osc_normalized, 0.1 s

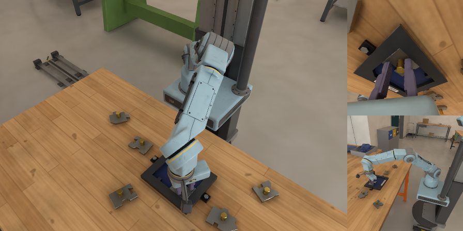R 601 353 33, 0 0 -100, 87 -49 0, 26. Base. Camera 886 582 714, -52 -46 -72, -65 76 -1

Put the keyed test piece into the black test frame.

[0.003, -0.003, 0.045, 0.000, 0.000, 0.000, 0.27, 0.000, 0.000, 0.000]
